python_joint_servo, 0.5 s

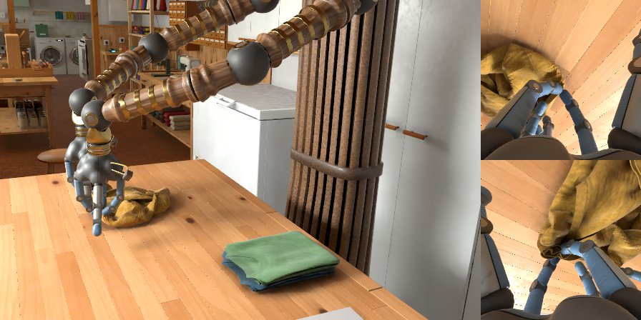R joints 25 65 -97 61 74 -69 -30, 790 -120 902, 0 9 -100, 35 93 8, 182, tips 0 -142 158, 9 0 175, 0 60 179, -10 0 175. L joints 13 66 -95 50 78 -68 -71, 806 44 901, -1 -9 -100, 35 93 -9, 191, tips 0 151 152, 9 0 175, 0 -60 179, -9 0 175. Torso joints 544. Base. Camera 1160 1313 1440, -52 -81 -28, -85 53 3
right.servo_j([0.429, 1.128, -1.690, 1.066, 1.288, -1.200, -0.519])
right.gripper.move(0.182)
right.move_thumb(0.000, -0.142, 0.158)
right.move_index(0.009, 0.000, 0.175)
right.move_middle(0.000, 0.060, 0.179)
right.move_ring(-0.010, 0.000, 0.175)
left.servo_j([0.229, 1.146, -1.664, 0.877, 1.365, -1.183, -1.240])
left.gripper.move(0.191)
left.move_thumb(0.000, 0.151, 0.152)
left.move_index(0.009, 0.000, 0.175)
left.move_middle(0.000, -0.060, 0.179)
left.move_ring(-0.009, 0.000, 0.175)
torso.move(0.544)
base.move(0.000, 0.000, 0.000)

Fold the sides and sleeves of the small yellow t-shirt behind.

right.servo_j([0.376, 1.108, -1.668, 0.951, 1.297, -1.169, -0.581])
right.move_index(-0.003, 0.000, 0.167)
right.move_ring(0.002, 0.000, 0.168)
left.servo_j([0.154, 1.126, -1.632, 0.726, 1.382, -1.152, -1.321])
left.move_index(-0.003, 0.000, 0.167)
left.move_ring(0.003, 0.000, 0.167)
